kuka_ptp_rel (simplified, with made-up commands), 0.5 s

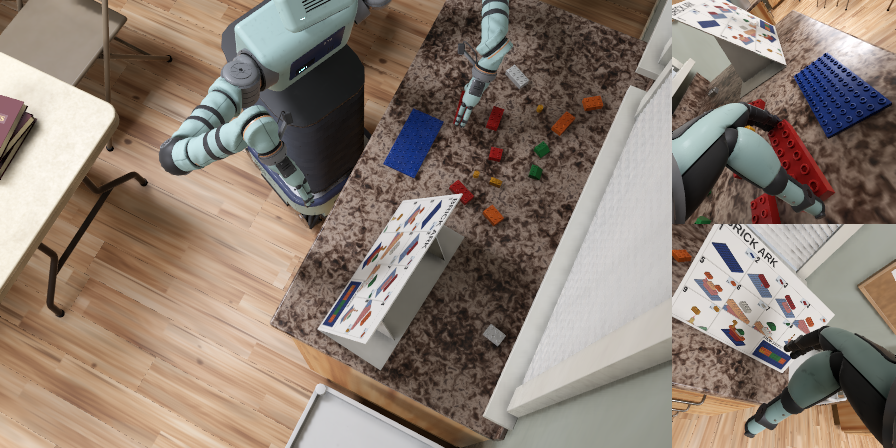R joints 108 90 -43 103 139 -126 85, 476 -314 292, 0 0 -100, 100 0 0, 81, tips 13 -10 103, 18 89 104, 3 90 105. L joints 79 84 -52 108 134 -74 10, 500 218 69, -13 -6 -99, -57 82 2, 81, tips 13 14 102, 18 -90 104, 4 -89 106. Torso joints 165. Base. Camera 1076 -580 1870, -28 17 -95, 62 78 -5

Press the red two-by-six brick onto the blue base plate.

R: PTP_REL {A1 0.05, A2 0.03, A3 -0.01, A4 0.06, A5 0.05, A6 -0.03, A7 0.07}
L: PTP_REL {A1 6.90, A2 -16.40, A3 -4.65, A4 3.68, A5 -10.76, A6 0.86, A7 12.71}
L: GRIP(76.2)
